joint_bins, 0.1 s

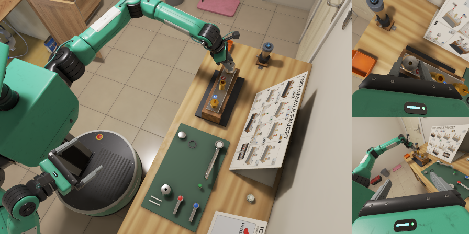R joints 61 39 -24 142 -92 70 33, 389 -53 1180, 27 90 -35, 91 -36 -23, 110. L joints 106 75 -108 86 -101 61 32, 659 615 952, 48 15 -86, 29 -96 0, 46. Torso joints 563. Base. Camera 798 -145 1937, -24 38 -90, 91 40 -7

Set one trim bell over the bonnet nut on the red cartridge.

128 128 128 128 128 128 128 255 127 128 128 128 128 127 128 83 128 128 128 128
